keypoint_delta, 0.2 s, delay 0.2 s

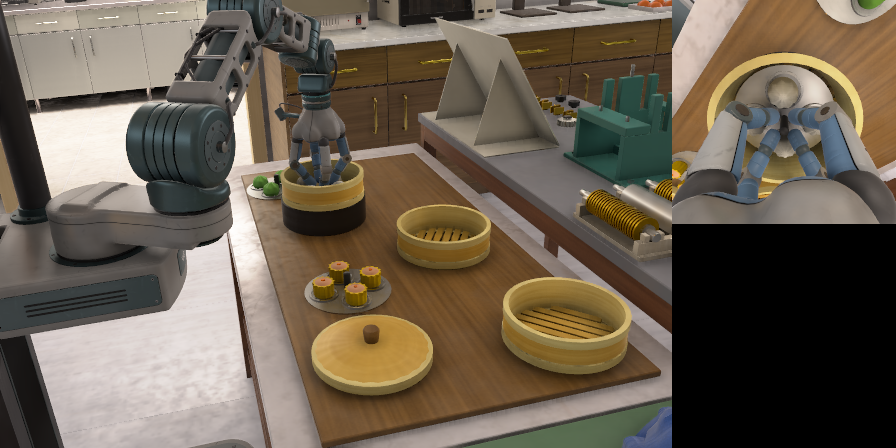R -58 489 1304, 0 100 0, 97 0 23, 24, tips 0 -21 157, 21 0 157, 0 21 157, -21 0 157. Base. Camera 1306, -2 42 91, 100 5 0

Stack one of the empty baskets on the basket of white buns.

R511453492496501499505501501t500500500i501500500m500501500r499500500 B500500500
